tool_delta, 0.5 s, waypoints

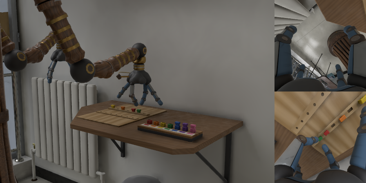R 8 360 1758, 0 100 0, 62 0 78, 23, tips 0 -21 179, 146 0 157, 0 22 179, -144 0 160. L -455 257 1986, 0 100 0, 88 0 -48, 195, tips 0 110 179, 110 0 179, 0 -110 179, -110 0 179. Camera 432, 0 17 99, 100 0 0

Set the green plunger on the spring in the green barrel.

R500500524499499499499t500500500i500500500m500500500r497500497 L500500500
